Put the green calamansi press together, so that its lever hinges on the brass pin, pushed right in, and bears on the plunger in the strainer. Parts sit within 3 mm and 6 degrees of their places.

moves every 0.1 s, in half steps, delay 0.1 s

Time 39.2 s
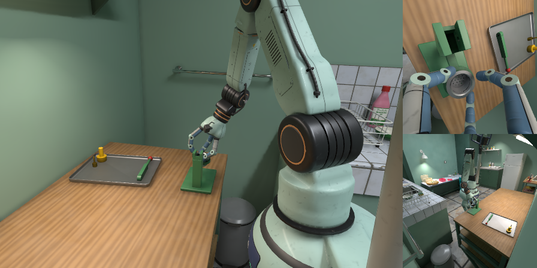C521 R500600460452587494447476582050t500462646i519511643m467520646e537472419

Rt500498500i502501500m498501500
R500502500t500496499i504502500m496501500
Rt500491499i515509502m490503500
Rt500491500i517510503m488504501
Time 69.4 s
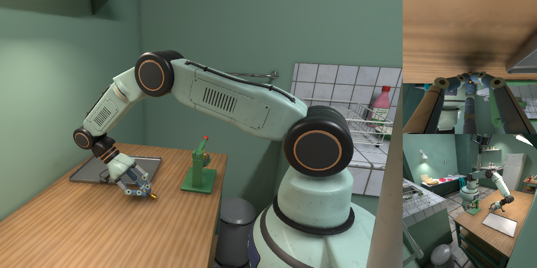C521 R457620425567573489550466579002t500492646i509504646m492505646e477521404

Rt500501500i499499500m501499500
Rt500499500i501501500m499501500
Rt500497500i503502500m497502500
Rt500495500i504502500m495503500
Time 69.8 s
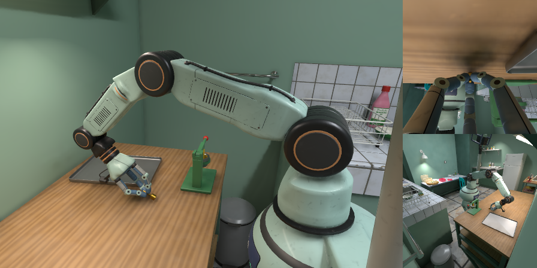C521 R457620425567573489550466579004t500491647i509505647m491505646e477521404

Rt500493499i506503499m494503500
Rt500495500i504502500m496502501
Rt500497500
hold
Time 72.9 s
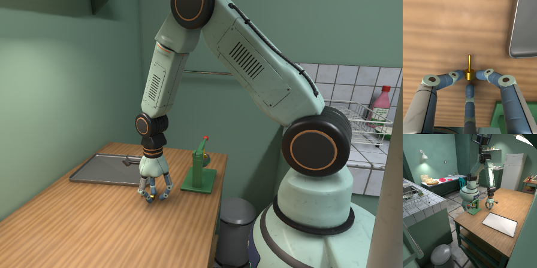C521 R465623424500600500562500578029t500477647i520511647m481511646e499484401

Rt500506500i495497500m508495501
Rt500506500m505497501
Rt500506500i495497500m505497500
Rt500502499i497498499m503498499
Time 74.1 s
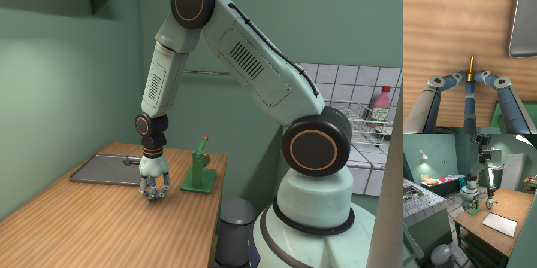C521 R465622424500600500562500578010t500484647i513510647m494504644e499484401

R500464500
R502454500500500502500
R504448501
R508446501
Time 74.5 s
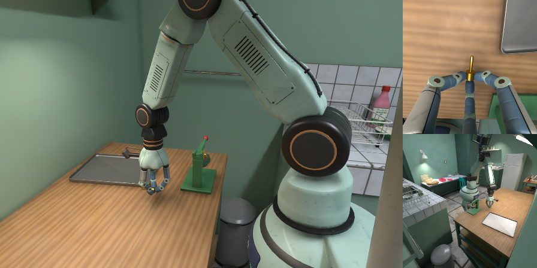C521 R466614424499600500562500578010t500484647i513510647m494504644e503479399

R508446501
R512448502
R517448503i496492497
R521452505
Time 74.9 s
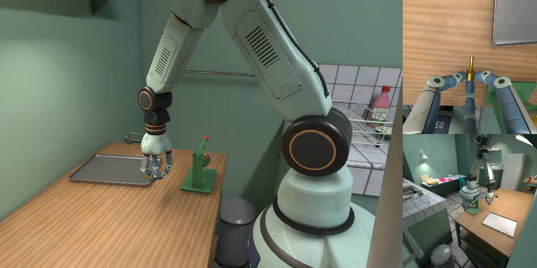C521 R468603425499600500562500578010t500484647i513510647m494504644e510472395

R525454506500502500500
R533454507
R542454508500500500500
R567450512500500500500
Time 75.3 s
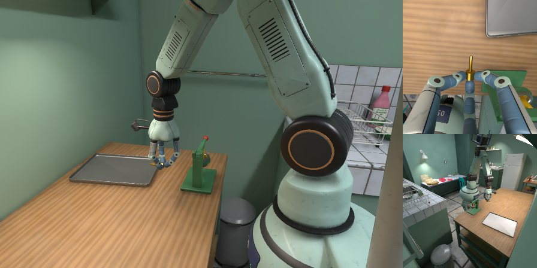C521 R475592426499600500563501578011t500484647i514509647m494504644e519466391

R590448518500500502500
R609458524
R617472524
R621482526500502500500
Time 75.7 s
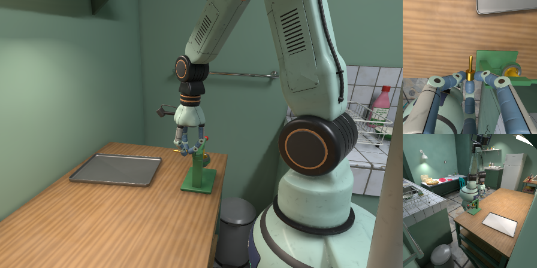C521 R495583431497600500563502578011t500484647i514509647m494504644e533458385

R619490524
R601502523
R574512521
R543522518
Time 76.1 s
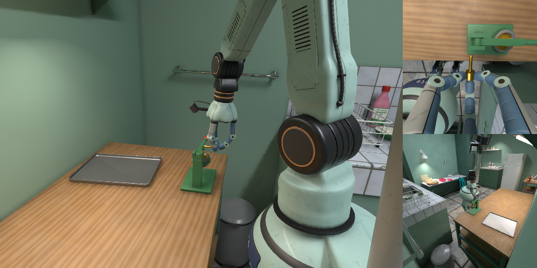C521 R518581436496600500563502577011t500484647i514509647m494504644e543455381

R514528512
R497530509
R491530507
R487526506
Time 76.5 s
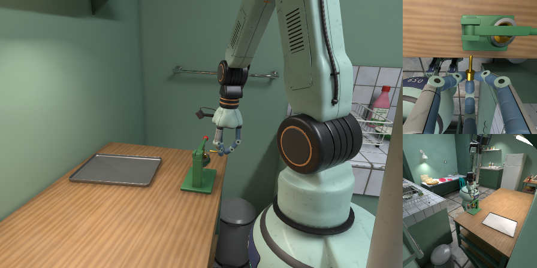C521 R521587438497600500563502577011t500484647i514509647m494504644e541457386

R486522502
R490514502
hold
hold
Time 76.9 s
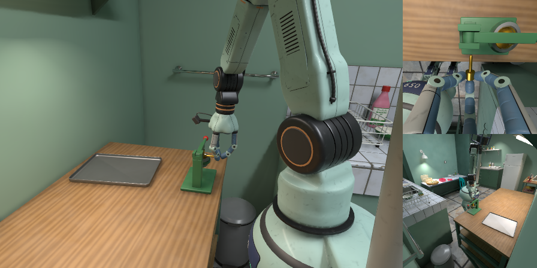C521 R519591439497600500563501577011t500484647i514509647m494504644e538459391

hold
hold
R496500501502498502500
R490500502503496504500
R488500500503496504500
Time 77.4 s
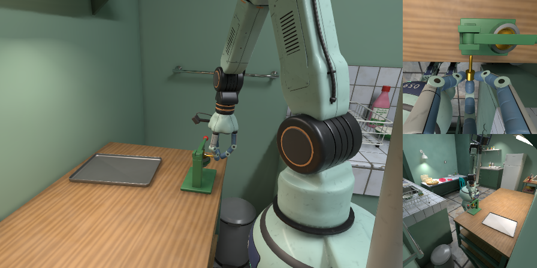C521 R518591439496600501563501578011t500484647i514509647m494504644e538459391

R488500500
R490500502502498502500
R492500501
R494500501500500500500
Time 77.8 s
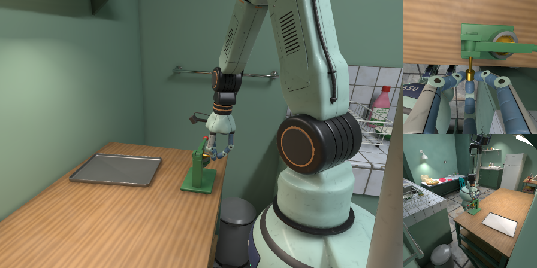C521 R516591439495600503561501579011t500484647i514509647m494504644e538459391

hold
hold
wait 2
R494500501
R486500502
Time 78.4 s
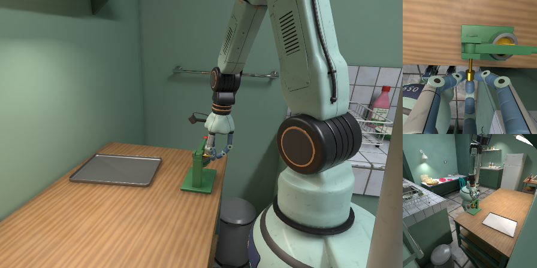C521 R515591439495600503561501579011t500484647i514509647m494504644e537459391

R480500503
R480498503
R482498503
R482500503
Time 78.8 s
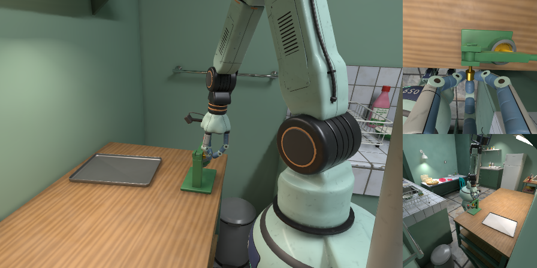C521 R512591440495600503561501579011t500484647i514509647m494504644e536459392

R484500502
R488500502
hold
hold
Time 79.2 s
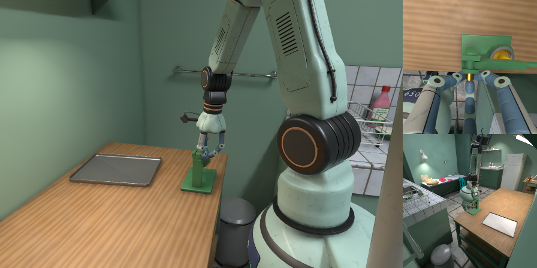C521 R508591441495600503561501579010t500484647i514509647m494504644e535460392

hold
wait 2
R506500499
R512500496
R514498496
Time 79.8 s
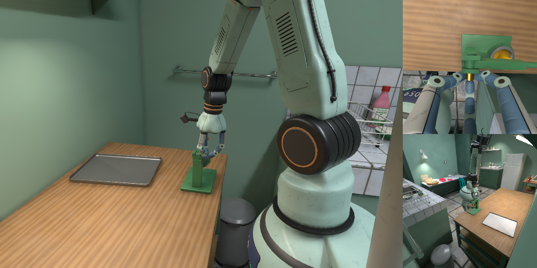C521 R509591440495600503561501579010t500484647i514509647m494504644e535460392

R510496498
R500498500
R490498502
R486498502
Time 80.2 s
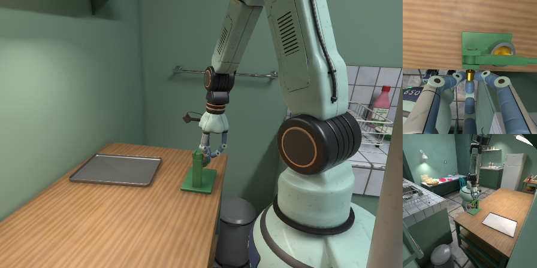C521 R510591440495600503561501579010t500484647i514509647m494504644e536459391

R488500502
R492500501
hold
hold
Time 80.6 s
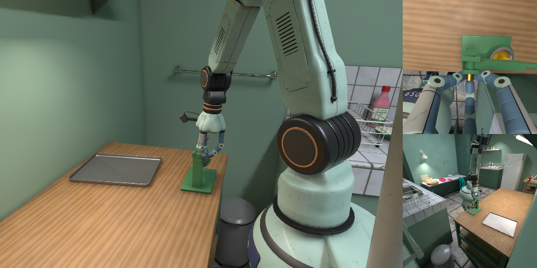C521 R508591440495600503561501579010t500484647i514510647m494504644e535460392

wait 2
Rt500502499i498496498
Rt500499500i500499500
Rt500498500i502501500m498501500
Rt500496500i504502500m496502500
R500500500t500492499i508503499m489506501
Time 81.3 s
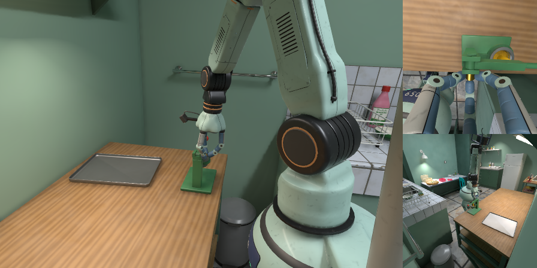C521 R508591440495600503561501579013t500482647i515511647m493504644e535460392

Rt500494500m489506502
Rm490506502
Ri503500500
R504494499i501499500m497502501
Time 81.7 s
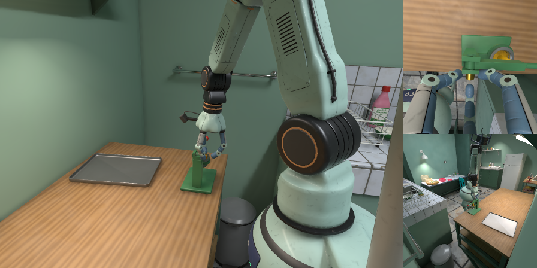C521 R508591440495600503561501579031t500476647i522513646m482510646e535460392

R512480498500498500500t500501500i499499500
R519470495504494501500t500499499i500499500m497502500
R525470494509486503500m498501500
R529466493512478502500t500496500i502501500m496502500
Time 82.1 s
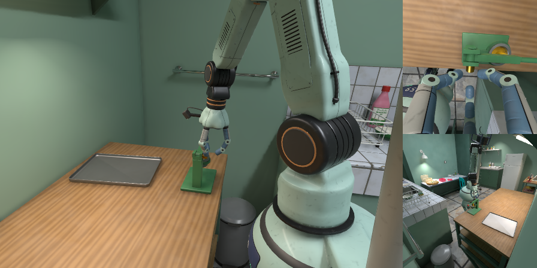C521 R511586440494600505558500581033t500476647i522512646m479512646e538458388

R533464493514472502500
R535462493516470502500t500496500i504503500m496502500
R533466493516472502500t500497500i503502500
R525472494512478502500t500497500m497502500
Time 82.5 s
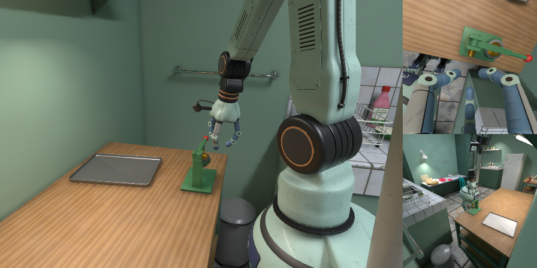C521 R518579439490598514540491591040t500472647i524514646m476514646e545454376

R518480497508486501500
R510488498506492499500
hold
hold
